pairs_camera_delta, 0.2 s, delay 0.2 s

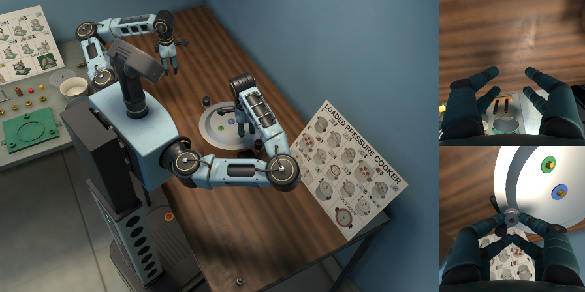R 95 -57 1364, 11 59 80, -7 -80 59, 18, tips 19 -17 129, 19 17 130, -19 5 126, -19 -5 126. L -208 -325 1611, 0 62 79, 28 75 -59, 39, tips 18 28 131, 19 -28 131, -19 -27 131, -19 27 131. Base. Camera 1282, 0 -62 -78

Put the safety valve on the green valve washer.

R: position x=-71 y=-47 z=+37 rotation rx=-0.2 ry=-15.6 rz=-25.8 grip=-15 thumb thumb_x=+0 thumb_y=+27 thumb_z=-14 index index_x=+0 index_y=-40 index_z=-26 middle middle_x=+0 middle_y=-25 middle_z=-18 ring ring_x=+0 ring_y=+26 ring_z=-19 | L: position x=-1 y=+0 z=+0 grip=+1 index index_x=+0 index_y=+0 index_z=+0 middle middle_x=+0 middle_y=+0 middle_z=+0 ring ring_x=+0 ring_y=+0 ring_z=+0 | base forward=+0 left=+0 turn_left=+0.0
